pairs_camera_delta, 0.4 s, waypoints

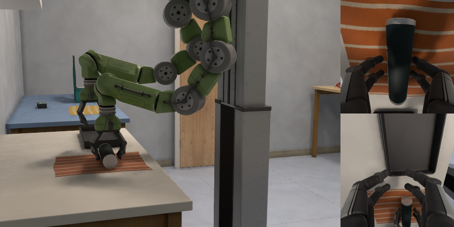R -324 37 1710, 0 99 15, 97 -4 23, 33, tips 18 -25 146, 18 25 147, -18 25 147, -18 -25 146. L -225 151 1502, 0 99 16, -97 4 -24, 62, tips 18 39 146, 18 -39 146, -18 -39 146, -18 39 146. Base. Camera 407, 0 -99 -15

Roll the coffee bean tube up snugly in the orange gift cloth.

R: position x=+89 y=+16 z=-24 rotation rx=+0.1 ry=+0.0 rz=+0.0 grip=-1 thumb thumb_x=+0 thumb_y=+0 thumb_z=+0 index index_x=+0 index_y=+0 index_z=+0 middle middle_x=+0 middle_y=+0 middle_z=+0 ring ring_x=+0 ring_y=+0 ring_z=+0 | L: position x=+26 y=-48 z=-25 grip=+1 thumb thumb_x=+0 thumb_y=+1 thumb_z=+0 index index_x=+0 index_y=-1 index_z=+0 middle middle_x=+0 middle_y=+0 middle_z=+0 ring ring_x=+0 ring_y=+1 ring_z=+0 | base forward=+0 left=+0 turn_left=+0.0
